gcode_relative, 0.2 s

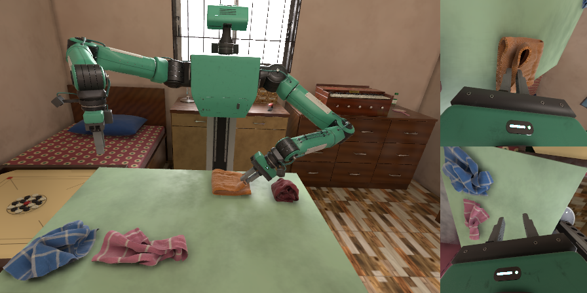R 625 -390 1006, 1 0 -100, -94 -35 -1, 40. L 475 90 811, 0 -73 -69, -2 -69 73, 11. Base. Camera 1306 -35 1320, -92 2 -40, 0 100 4

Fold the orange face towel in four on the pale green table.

T1 G91 G1 X0.0 Y0.0 Z0.0 A0.0 B0.0 C0.0 S40.8
T2 G91 G1 X-0.4 Y2.8 Z1.4 A4.8 B0.1 C0.0 S5.3
